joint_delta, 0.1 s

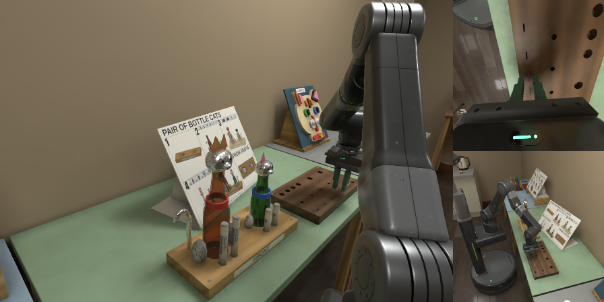R joints 66 48 76 0 57 -145, 231 -537 59, 0 0 -100, 98 -19 0, 18. Torso joints 377. Base. Camera 125 390 483, 48 -80 -35, -85 -53 5

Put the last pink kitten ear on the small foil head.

R499508504499487501500 B500500500
